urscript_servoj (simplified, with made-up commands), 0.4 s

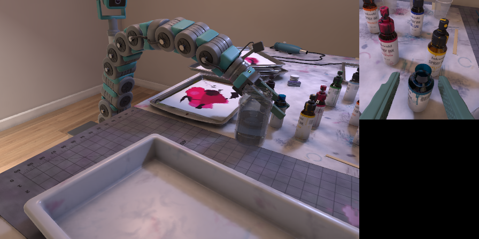R joints 8 6 2 16 12 14 -19, 773 -82 910, 85 3 -53, 4 -100 0, 55. Torso joints 204. Camera 854 -719 1178, -46 76 -46, 85 53 2
servoj([0.1363, 0.1127, 0.0388, 0.2713, 0.2010, 0.2424, -0.3261])
rq_move(80)
set_torso([0.204])

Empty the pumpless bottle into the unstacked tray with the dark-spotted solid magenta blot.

servoj([0.1350, 0.1132, 0.0421, 0.2707, 0.2027, 0.2433, -0.3264])
rq_move(106)
